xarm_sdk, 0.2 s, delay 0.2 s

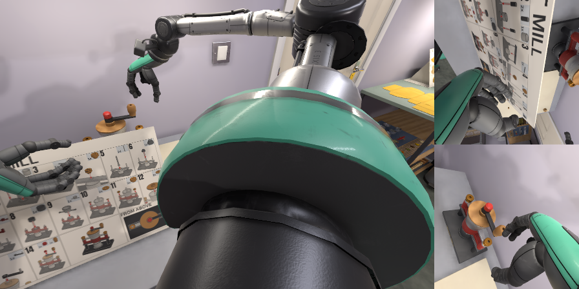R 409 -568 297, 3 -3 -100, 100 -9 3, 56, tips 15 11 124, 23 82 126, 6 82 125, -10 40 66, -21 39 59. L 419 -286 284, -27 -95 -17, 1 -18 98, 30, tips 15 -24 124, 21 -69 126, 4 -69 125, -12 -70 122, -28 -72 109. Base. Head -73 38. Camera 43 -83 565, 20 -76 -62, -96 -29 4
right.set_servo_cartesian([408.9, -567.9, 296.9, 178.2, 1.7, 84.7])
right.set_gripper_position(497)
right.move_thumb(15.2, 11.1, 124.4)
right.move_index(23.3, 81.8, 125.5)
right.move_middle(6.2, 82.5, 125.5)
right.move_ring(-10.2, 39.8, 66.1)
right.move_little(-21.2, 39.2, 59.5)
left.set_servo_cartesian([418.5, -285.9, 283.7, 99.9, 3.5, -15.6])
left.set_gripper_position(263)
left.move_thumb(15.3, -24.3, 124.3)
left.move_index(20.9, -69.2, 125.6)
left.move_middle(4.1, -68.9, 125.4)
left.move_ring(-12.4, -69.8, 121.7)
left.move_little(-27.5, -72.0, 109.1)
base.move(0.0, 0.0, 0.0)
head.move(-73.3, 37.8)

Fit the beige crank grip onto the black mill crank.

right.set_servo_cartesian([404.9, -566.9, 296.4, 178.4, 1.4, 84.7])
right.set_gripper_position(494)
right.move_thumb(15.4, 10.6, 124.3)
right.move_index(23.3, 82.0, 125.5)
right.move_middle(6.1, 81.9, 125.5)
right.move_ring(-10.2, 39.7, 66.1)
right.move_little(-21.5, 39.2, 58.8)
left.set_servo_cartesian([419.3, -286.2, 283.4, 99.9, 3.5, -15.5])
left.set_gripper_position(264)
left.move_thumb(15.2, -24.4, 124.0)
left.move_index(20.9, -68.4, 125.1)
left.move_little(-27.5, -71.9, 109.1)
